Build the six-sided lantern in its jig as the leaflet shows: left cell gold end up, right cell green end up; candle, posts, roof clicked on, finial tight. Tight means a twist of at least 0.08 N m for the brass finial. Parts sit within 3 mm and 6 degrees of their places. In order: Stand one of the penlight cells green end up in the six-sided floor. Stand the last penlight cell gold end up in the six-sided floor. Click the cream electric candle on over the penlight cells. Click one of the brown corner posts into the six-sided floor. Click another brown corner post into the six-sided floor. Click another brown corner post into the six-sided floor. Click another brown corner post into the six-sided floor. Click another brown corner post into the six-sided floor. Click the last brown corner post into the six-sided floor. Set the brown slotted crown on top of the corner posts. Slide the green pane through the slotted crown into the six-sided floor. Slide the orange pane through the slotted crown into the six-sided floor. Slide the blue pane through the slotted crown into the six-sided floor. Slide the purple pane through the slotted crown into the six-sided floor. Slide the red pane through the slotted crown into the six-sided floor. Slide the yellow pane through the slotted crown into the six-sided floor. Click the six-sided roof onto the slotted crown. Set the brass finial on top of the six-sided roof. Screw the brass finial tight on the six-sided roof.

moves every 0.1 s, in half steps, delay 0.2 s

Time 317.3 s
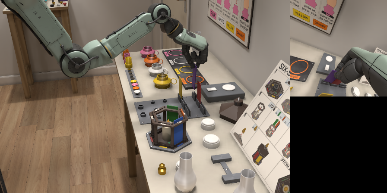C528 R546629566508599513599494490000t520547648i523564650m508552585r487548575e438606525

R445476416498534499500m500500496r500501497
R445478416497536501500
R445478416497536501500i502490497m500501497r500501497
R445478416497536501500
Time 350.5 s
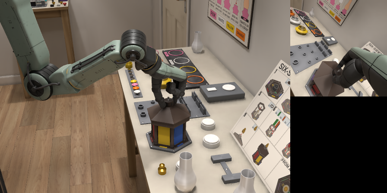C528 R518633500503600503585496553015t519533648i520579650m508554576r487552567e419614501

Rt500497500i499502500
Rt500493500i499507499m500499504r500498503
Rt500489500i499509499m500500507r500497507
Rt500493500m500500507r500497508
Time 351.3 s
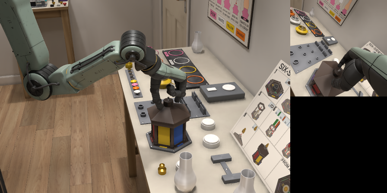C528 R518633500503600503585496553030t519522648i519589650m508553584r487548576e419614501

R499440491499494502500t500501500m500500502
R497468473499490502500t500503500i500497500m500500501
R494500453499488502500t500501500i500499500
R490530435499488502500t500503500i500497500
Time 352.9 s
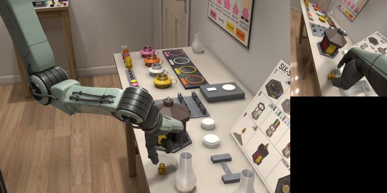C528 R511655457500600501564499577024t519526649i520586650m508552589r486548580e429608483

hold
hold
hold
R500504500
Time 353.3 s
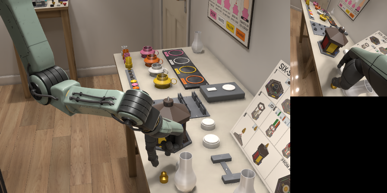C528 R511656457500600500564500577024t519526649i520586650m508552589r486548580e429608484

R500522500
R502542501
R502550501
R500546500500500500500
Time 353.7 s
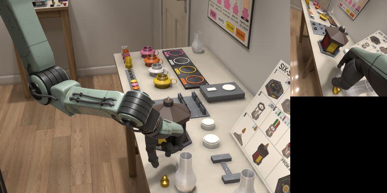C528 R511658457500600500564500577024t519526649i520586650m508552589r486548580e428608484

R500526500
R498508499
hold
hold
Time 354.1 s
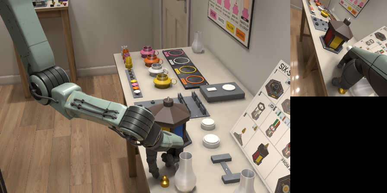C528 R511667457500600500564500577024t519526649i520586650m508552589r486548580e428608484

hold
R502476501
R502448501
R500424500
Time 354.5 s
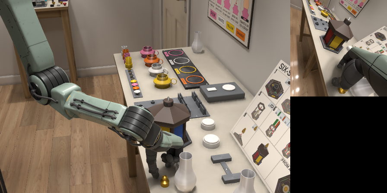C528 R511667457500600500564500577024t519526649i520586650m508552589r486548580e428608484

R498414499500502500500
R499414497502512501500
R501424496502522501500
R502444494502530501500
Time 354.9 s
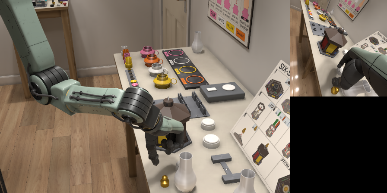C528 R511652457501600499564500577024t519526649i520586650m508552589r486548580e429608483

R500462494502536501500
R500476494500536500500
R500482494499536502500
R500486494500536500500
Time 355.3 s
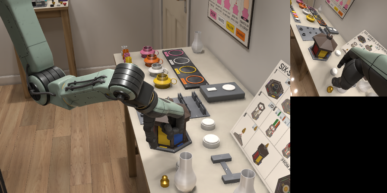C528 R511639456500600500579499561024t519526649i520586650m508552589r486548580e427609484

R500488494500536500500
R500490494500536500500
R500492494500536500500
R500494494498536499500
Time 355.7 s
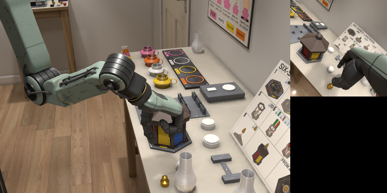C528 R511635454500600500593500536024t519526649i520586650m508552589r486548580e423611488

R500494494498536499500
R500496494500536500500
R501496492500536500500
R500498494500534500500
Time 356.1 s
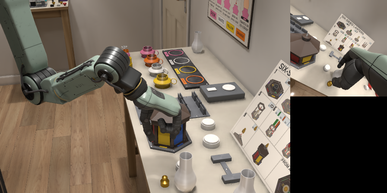C528 R511634453500600500600500509024t519526649i520586650m508552589r486548580e419612492

R500498494498534499500
R500498494498536499500
R500498494500536500500
R500500494500536500500
